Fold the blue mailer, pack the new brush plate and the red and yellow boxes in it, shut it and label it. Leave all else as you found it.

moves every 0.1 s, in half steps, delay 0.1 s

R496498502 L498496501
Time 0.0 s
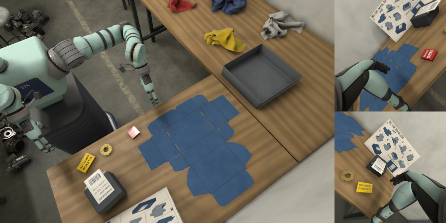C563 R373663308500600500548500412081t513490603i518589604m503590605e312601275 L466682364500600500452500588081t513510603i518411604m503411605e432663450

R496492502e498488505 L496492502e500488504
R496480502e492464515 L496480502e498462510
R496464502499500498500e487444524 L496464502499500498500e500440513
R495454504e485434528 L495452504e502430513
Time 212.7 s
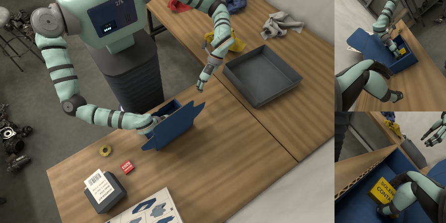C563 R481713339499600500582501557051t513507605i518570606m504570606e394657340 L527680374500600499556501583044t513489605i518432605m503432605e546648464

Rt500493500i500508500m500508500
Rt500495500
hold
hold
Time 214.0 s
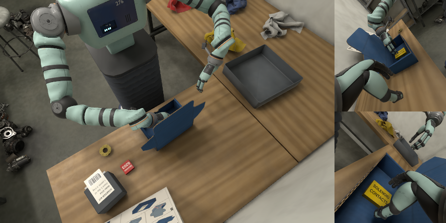C563 R477699335499600500591500542066t513499605i518578606m504578606e383650334 L527680374500600499556501583044t513489605i518432605m503432605e546648464

R456460468500536500500
R452470466500536500500
R448480461500536500500
R445490460500534500500
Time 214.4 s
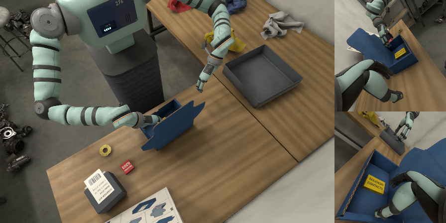C563 R467691328500600500599500515067t513499605i518579606m504579606e370647333 L527680374500600499556501583044t513489605i518432605m503432605e546648464

R444496458500534500500
R441504457500536500500
R442508455500536500500
R446512453500534500500
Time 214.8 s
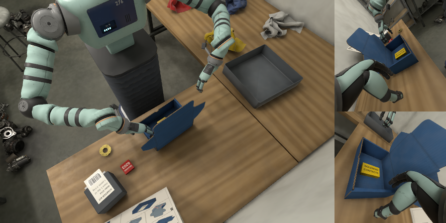C563 R454691318500600500599500487067t513499605i518579606m504579606e358645334 L527680374500600499556501583044t513489605i518432605m503432605e546648464

R451516450500534500500
R457520448498536501500
R463522442498536501500
R467522436500536500500
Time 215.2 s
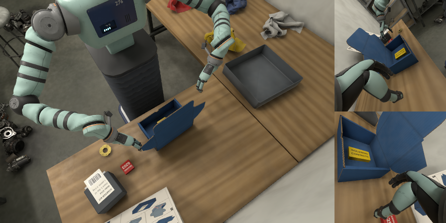C563 R444696306500600500592500461067t513499605i518579606m504579606e352646337 L527680374500600499556501583044t513489605i518432605m503432605e546648464

R472520438500534500500
R476518443498530501500
R484512459498522501500
R492504484
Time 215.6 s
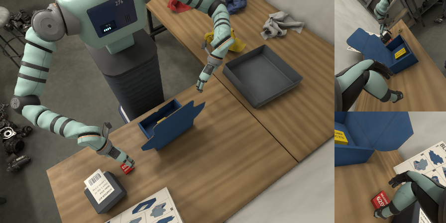C563 R438701293500600501580500440067t513499605i518579606m504579606e353647338 L527680374500600499556501583044t513489605i518432605m503432605e546648464

hold
hold
hold
hold
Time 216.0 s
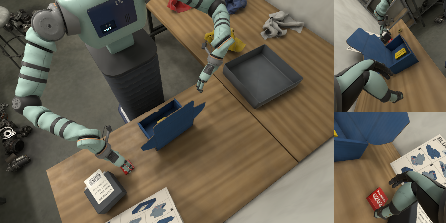C563 R438701292500600500579500438067t513499605i518579606m504579606e353648338 L527680374500600499556501583044t513489605i518432605m503432605e546648464

hold
R501498502
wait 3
R501516497500516500500
R503534492500530500500
R504538494500528500500
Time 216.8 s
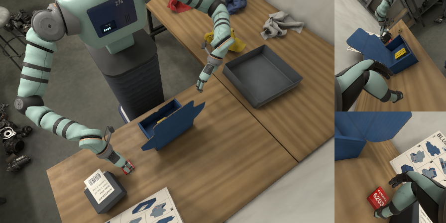C563 R438705290500600501571501430067t513499605i518579606m504579606e356651339 L527680374500600499556501583044t513489605i518432605m503432605e546648464

R503536496500520500500
R501532497
R498526501
R499514503
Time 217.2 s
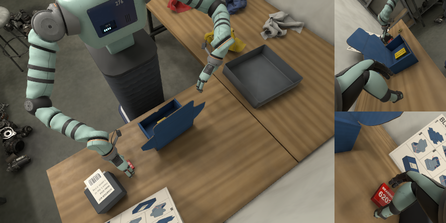C563 R438713290500600501565501424067t513499605i518579606m504579606e359656341 L527680374500600499556501583044t513489605i518432605m503432605e546648464

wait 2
Rt500502500i500499500m500498500
Rt500504500i500497500m500495500
Rt500505500i500497500
Rt500504500i500497500m500495500
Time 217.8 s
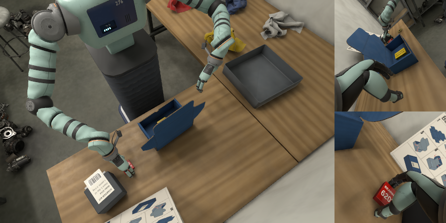C563 R439714290500600501565501424062t513502605i518577606m504576606e359656341 L527680374500600499556501583044t513489605i518432605m503432605e546648464

Rt500504500i500497500m500495500
Rt500504500i500497500m500495500
Rt500504500i500497500m500495500
Rt500504500i500496500m500495500
